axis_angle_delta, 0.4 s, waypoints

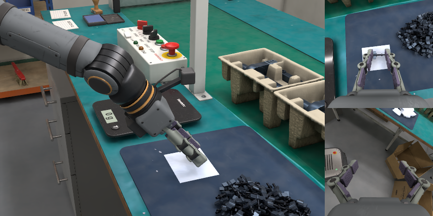R 486 -304 892, 37 68 -63, 93 -29 23, 106. L 518 499 791, 50 38 -78, 60 -80 -1, 33. Camera 745 -122 1233, -37 80 -47, 91 42 -1

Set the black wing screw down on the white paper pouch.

right position: 0.0 0.0 0.0; rotation: 0.33 -0.89 0.31 0.1
left position: 0.2 -0.2 -1.3; rotation: -0.05 -0.20 -0.98 0.5; gripper: 2.6
